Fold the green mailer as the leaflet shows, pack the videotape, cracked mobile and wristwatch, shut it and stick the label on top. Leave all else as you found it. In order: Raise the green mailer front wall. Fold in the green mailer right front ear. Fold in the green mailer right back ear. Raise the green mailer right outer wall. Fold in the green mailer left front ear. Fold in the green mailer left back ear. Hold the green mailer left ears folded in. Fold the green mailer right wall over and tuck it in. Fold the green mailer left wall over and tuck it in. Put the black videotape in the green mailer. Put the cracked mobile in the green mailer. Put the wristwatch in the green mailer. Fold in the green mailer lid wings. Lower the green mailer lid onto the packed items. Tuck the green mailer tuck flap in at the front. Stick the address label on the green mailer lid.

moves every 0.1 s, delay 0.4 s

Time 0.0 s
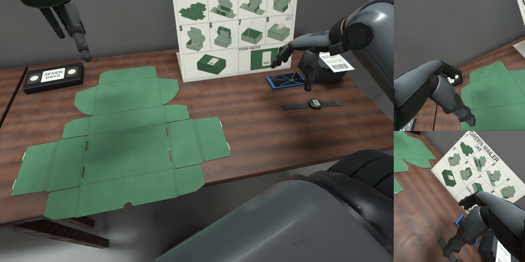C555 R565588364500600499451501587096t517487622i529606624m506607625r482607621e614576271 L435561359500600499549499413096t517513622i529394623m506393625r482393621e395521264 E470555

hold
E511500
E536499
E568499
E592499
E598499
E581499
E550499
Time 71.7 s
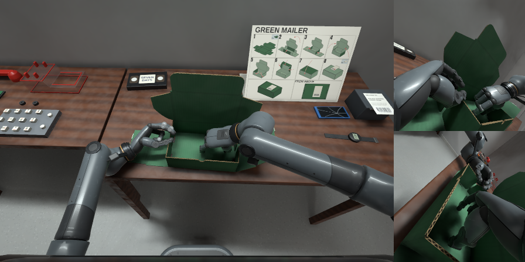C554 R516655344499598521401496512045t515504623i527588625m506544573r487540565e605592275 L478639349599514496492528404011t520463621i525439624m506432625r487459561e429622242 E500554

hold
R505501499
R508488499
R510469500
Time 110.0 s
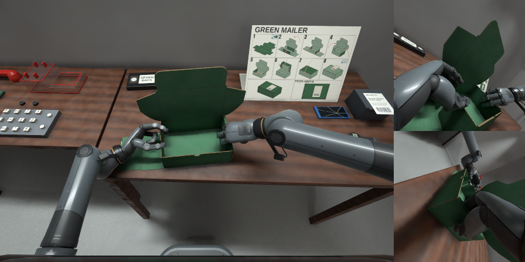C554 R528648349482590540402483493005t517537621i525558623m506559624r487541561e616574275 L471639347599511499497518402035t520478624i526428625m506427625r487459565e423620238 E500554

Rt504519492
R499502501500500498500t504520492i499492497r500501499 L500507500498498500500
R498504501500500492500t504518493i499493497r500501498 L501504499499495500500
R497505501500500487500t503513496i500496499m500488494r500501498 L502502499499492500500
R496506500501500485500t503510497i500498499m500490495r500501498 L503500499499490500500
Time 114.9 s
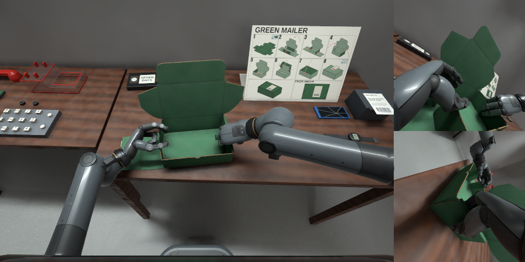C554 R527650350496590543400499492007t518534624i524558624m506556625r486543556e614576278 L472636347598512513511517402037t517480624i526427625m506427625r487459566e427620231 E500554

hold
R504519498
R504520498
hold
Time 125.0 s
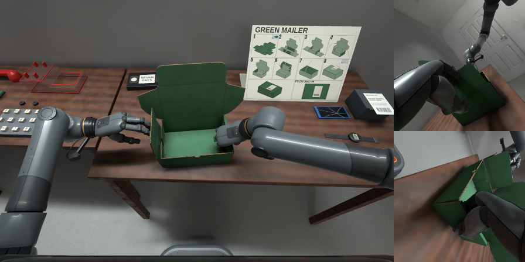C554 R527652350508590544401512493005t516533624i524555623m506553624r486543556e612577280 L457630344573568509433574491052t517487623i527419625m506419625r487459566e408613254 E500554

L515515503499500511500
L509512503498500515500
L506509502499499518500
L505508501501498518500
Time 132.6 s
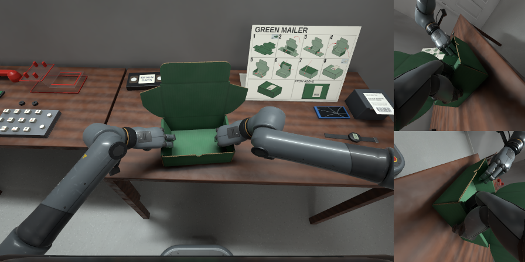C554 R527652350508590543401513493006t517532623i524554623m506553624r486543556e612577280 L468646345509590543402516488014t515454621i526423625m506424624r486458557e403611244 E500554

Lt507476486
Lt508472486i500510497m500519494
hold
L503500500t507472486i500508498m500517494
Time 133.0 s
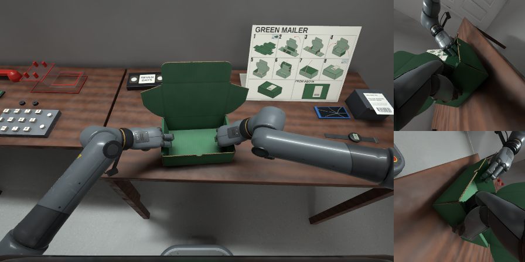C554 R527652350509590543401513493006t517532623i524554623m506553624r486543556e612577280 L468646345515589544403522488008t515451620i526427624m506426623r486458557e403611243 E500554

Lm500518494
Lt507475486i500506498m500514495
L503503501499500504500t506481491i500503499m500511496r500499499
L502507501499500510500t505489496i501499500m500507498
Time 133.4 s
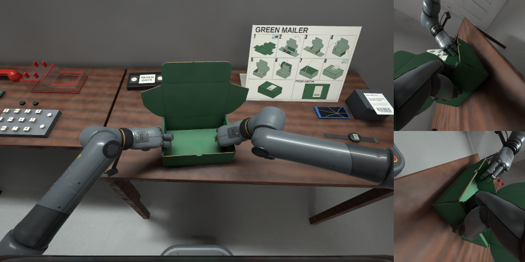C554 R528652350509590543401513493006t517531623i524554623m506553624r486543556e612577280 L468646345515589544403522488004t516449621i526430623m506428623r486458557e403611243 E500554

L501509501498500513500t504492497i501497500m499505498
L501508500498500513500t503494498i501496501m499504499
L500509500498500509500t502496499i501496501m499503500
L500511500499500505500t503497499i500497501m500503499
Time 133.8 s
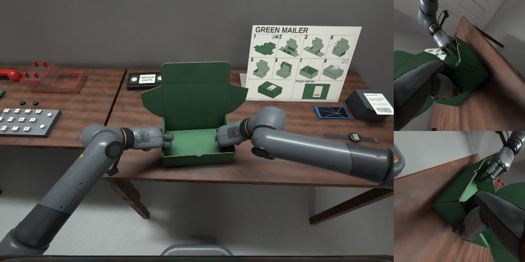C554 R528652350509590543401513493006t517531623i524554623m506553624r486543556e612577280 L468647345510589543402517488005t516450622i526430623m506428624r486457556e403611243 E500554

L500513500t502496499i500499500m500505499r500500501
L500515500t501494498m500503500
L499517499t500494498
L499519499m500502500
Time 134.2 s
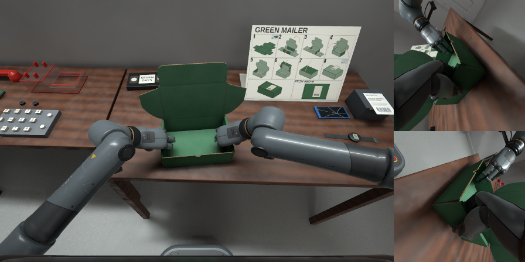C554 R527652350509590544401513493006t517532623i524554623m506553625r486544556e611578280 L467648345497590543401502488008t517450622i526425624m506428624r486457555e403611247 E500554

L499521499496500502500t501495498i500499500
L499523499r500500502
L499525499
L498527499
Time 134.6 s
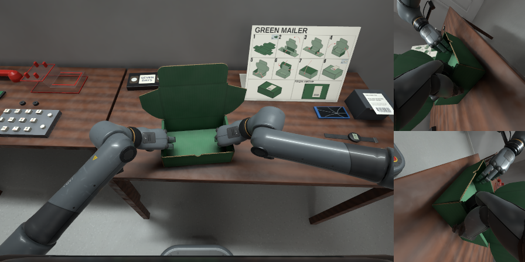C554 R527652350509590544401513493006t516532623i524554623m506553625r486544556e611578281 L467648346497589545401503488008t517451623i526425624m506428624r486457555e404611247 E500554

hold
Rm500497498
Lr500500503
Lm500501500
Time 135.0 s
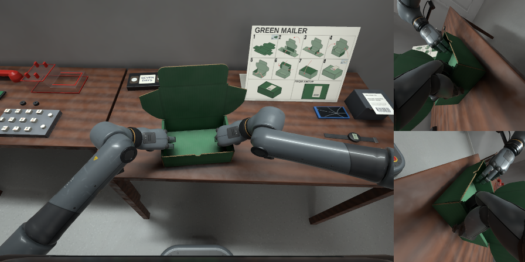C554 R527652351509589544401513493006t516532623i524554623m506553625r486543556e611578281 L468649346497589546401503488009t517452623i526424624m506429624r486458555e404611248 E500554

Rm500497499
hold
Rt504520494i500497499m500495498r500499501 L498525498t501491497i500501500m500503499r500499503
R499505499t506532487i499491496m500489494r500499502 L498517498t503480491i499507499m500509497r500500504e504503501
Rt505529489r500499501 L498508499i499508499r500500502
R499504499t502510497i500497499m500497498r500500501 L499507499t501494498i500501500m500503499r500500501
Rt500499500i500501500m500501500r500501500 Lt500503501i500495501m500499500r500500499
Rt500498500i500502500m500502500r500501500 L500507499t500503500i501494500
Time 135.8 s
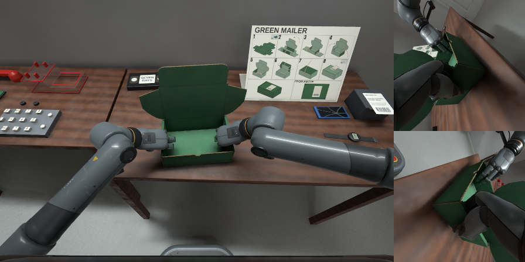C554 R527652351509590544401513493005t516532623i524554623m506553624r486543556e611578281 L467648346497589546401503488008t517451623i526424624m506428624r487459556e404611247 E500554

Rt500498500i500503500m500502500r500499500 Lt500503500i501495500m500498500
R500504500t501498499i500504500m500503500r500499500 L499507499t501503500i500496500m500497500
R500504500t501495499i501507501m500507500r500499502 Lt501508500i501494500m500494500r500500502
Rt501490499i501512501m500515500r500499505 Lt500516500i501494500r500501505
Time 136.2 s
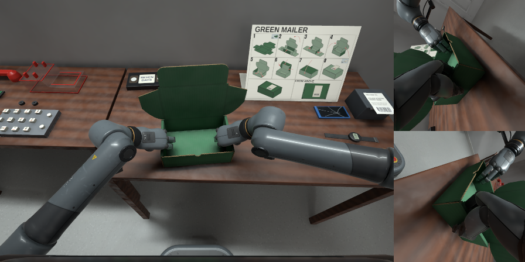C554 R527652350508590543401513493007t516530624i524554623m506554624r486544556e612577280 L467648345496590543401502488010t517452623i526425624m506427624r487459555e404611247 E500554

Rt500492500i501511501r500497509 Lt499520500i500497500m500498500r500500509
Rt500497501i501507501r500498508 Lt499516500i500501500m500501500r500500509
R503503500t500502501r500497509 L501506500i500503500m500503500r500498512
R504495502499501504500r500499508 L506500502497500502500i500504500m500504500
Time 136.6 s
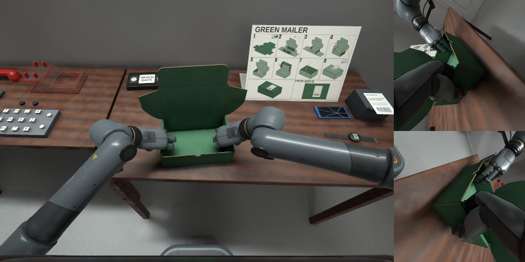C554 R527652349508590543401512493015t516527623i525559623m506558624r486543556e612578280 L467648345496590543401501488018t517456623i527420624m506424624r487459555e404611247 E500554

R505486503498501507500i500501500r500500507 L509490503496500502500i500504500r500498508
R505478502496501507500 L507475502494500501500i500504500m500503500
R504472500494501506500r500501498 L502464499492499500500i500504500m500503500r500500498
R504465498492503504500r500500496e507473503 L492464497490494498500i500505500m500503500r500501495
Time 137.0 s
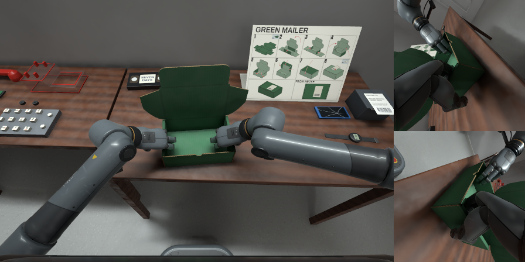C554 R527652349508590543401512493032t517521624i526570624m506570624r487540566e612578280 L468648345496591542401501488039t516476623i527419624m506423624r487460566e404611247 E500554

R506463497489505502500r500500496 L484470496490489497500i500505500m500503500
R510471497489508502500 L479478495491486497500i500505500
R514482496490512503500 L477485495493484497500e500501490
R518489496491514504500 L476488496494483497500
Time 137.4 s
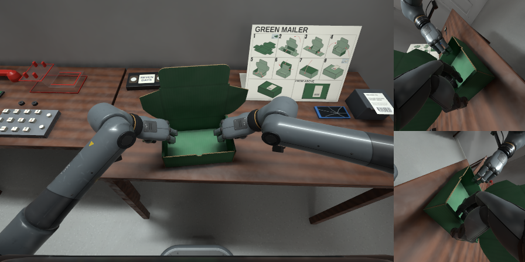C555 R529642349500593536400502495032t517523624i526571624m506570624r487540570e615570279 L469637344495594533401499487035t516476623i526424624m506427624r487459570e404610253 E500554

R518490496491514504500 L476488496494483497500
R518491497491514504500 L475489497493483497500
R518491497491515504500 L474490500494483497500
R517492497491515504500 L473492505495483497500
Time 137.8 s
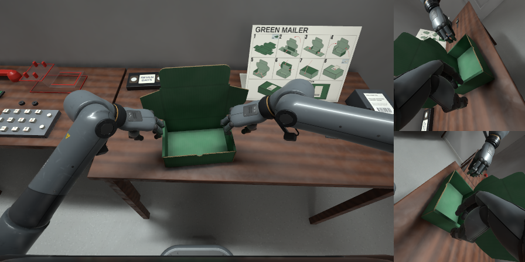C555 R534631347500598522401498510032t517523624i526571624m506570624r487540567e619561277 L460628342494598520406501465031t516477623i526429624m506430624r487460567e403610253 E500554

R518491497491514504500 L472493510495483497500
R518491496491514504500 L471495516496483497500
R518491497491514504500 L469496522498482498500
R518491497491514504500 L466499528498482499500
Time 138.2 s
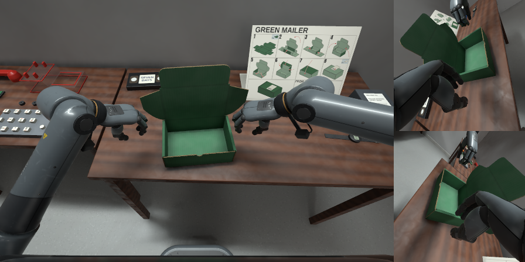C555 R542627345497600509405495532032t517523624i526571624m506570624r487540567e622555272 L449623341495599509418501442031t516477623i526429624m506430624r487460567e402610249 E500554

R518491497492514504500 L465500531498482499500
R518492496492514504500 L466500532499483498500
R519492496491514504500 L468500530500484498500
R519491496491514504500 L472500526500485499500
